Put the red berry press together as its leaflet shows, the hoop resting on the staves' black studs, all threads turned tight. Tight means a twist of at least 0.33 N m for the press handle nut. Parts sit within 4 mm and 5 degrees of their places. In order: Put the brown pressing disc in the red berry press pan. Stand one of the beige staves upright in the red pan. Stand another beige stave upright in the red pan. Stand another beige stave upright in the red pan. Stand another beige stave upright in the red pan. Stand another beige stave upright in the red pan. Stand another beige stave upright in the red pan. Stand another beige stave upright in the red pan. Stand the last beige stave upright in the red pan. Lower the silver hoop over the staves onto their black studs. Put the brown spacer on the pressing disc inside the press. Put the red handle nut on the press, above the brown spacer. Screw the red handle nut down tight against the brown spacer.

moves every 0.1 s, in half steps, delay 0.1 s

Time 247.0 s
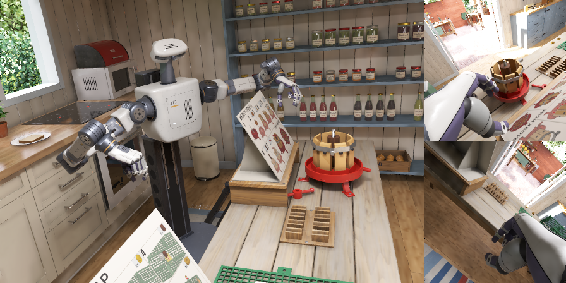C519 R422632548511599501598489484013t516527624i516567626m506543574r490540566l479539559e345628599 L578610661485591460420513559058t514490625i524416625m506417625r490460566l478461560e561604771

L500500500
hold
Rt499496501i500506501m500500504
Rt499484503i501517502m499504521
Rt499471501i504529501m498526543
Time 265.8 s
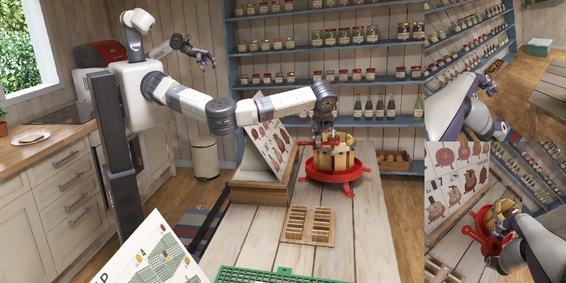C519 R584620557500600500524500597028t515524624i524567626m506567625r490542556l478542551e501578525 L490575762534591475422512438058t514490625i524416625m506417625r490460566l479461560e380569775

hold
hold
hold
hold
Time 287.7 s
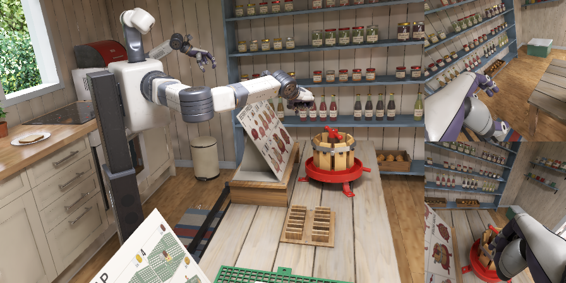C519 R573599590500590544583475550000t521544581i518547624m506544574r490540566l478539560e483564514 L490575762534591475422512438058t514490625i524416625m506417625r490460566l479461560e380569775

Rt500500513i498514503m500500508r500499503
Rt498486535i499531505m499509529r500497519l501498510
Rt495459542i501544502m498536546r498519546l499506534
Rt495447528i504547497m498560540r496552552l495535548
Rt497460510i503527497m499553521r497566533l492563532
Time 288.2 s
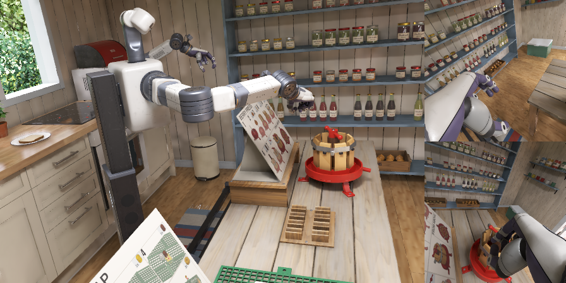C519 R573599590500590544583475550017t518531615i517574629m505553605r490539589l478536573e483564514 L490575762534591475422512438058t514490625i524416625m506417625r490460566l479461560e380569775

Rt499480499i503518496m500530504r499549509l496557508
Rt500492498m500510499l498532494
Rr501507499l501512495
hold
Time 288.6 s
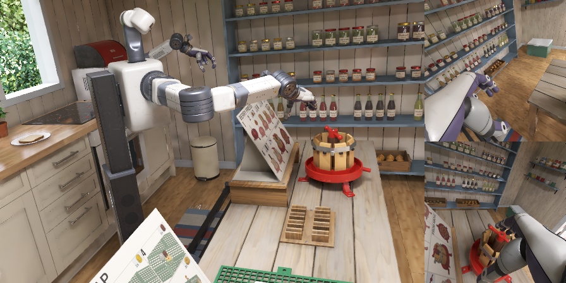C519 R573599590500590544583475550096t515490624i520604625m504605626r487604622l472600604e483564514 L490575762534591475422512438058t514490625i524416625m506417625r490460566l479461560e380569775

Rl500502499
hold
hold
hold
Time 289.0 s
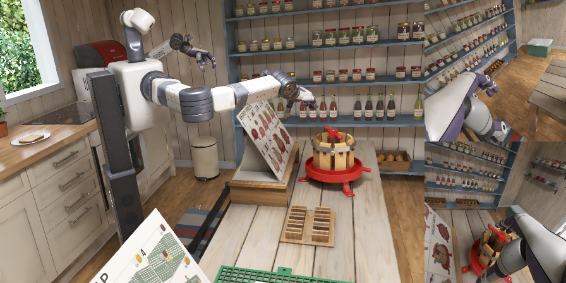C519 R573599590500590544583475550096t515488623i521605625m504607625r488607622l472604602e483564514 L490575762534591475422512438058t514490625i524416625m506417625r490460566l479461560e380569775

hold
hold
hold
hold
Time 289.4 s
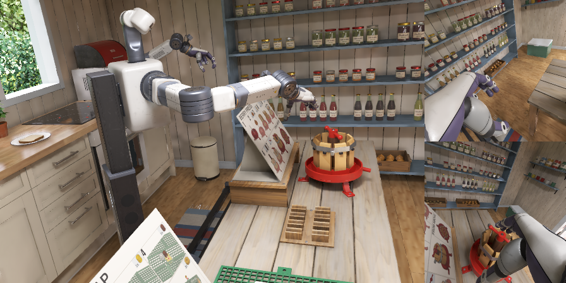C519 R573599590500590544583475550096t515487623i521605625m504607625r488607622l472604602e483564514 L490575762534591475422512438058t514490625i524416625m506417625r490460566l479461560e380569775

done
